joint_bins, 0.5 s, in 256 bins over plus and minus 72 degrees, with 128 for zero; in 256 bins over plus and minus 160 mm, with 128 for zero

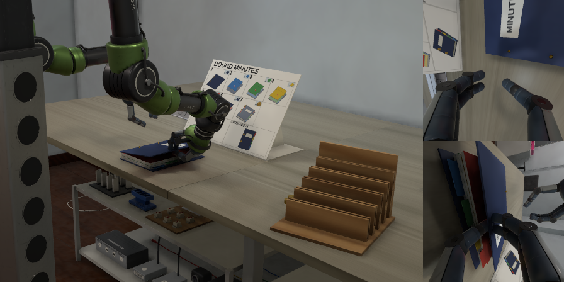R joints 9 -1 78 24 -74 -88, 482 -121 48, 27 85 -45, 14 43 89, 0, tips 0 -10 145, 12 4 145, -12 4 144. L joints -21 13 80 0 -103 3, 568 39 104, 48 -16 -86, -82 27 -50, 29, tips 0 24 145, 12 -23 147, -12 -23 147. Torso joints 713. Base. Camera -968 -1007 565, 85 44 -28, 47 -88 2

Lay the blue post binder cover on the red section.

132 128 128 128 127 125 15 128 102 140 128 154 143 128 152 141 128 128 128 128 128 128 60 128 128 128 128 128 128 128 128 128 128 128 128 128
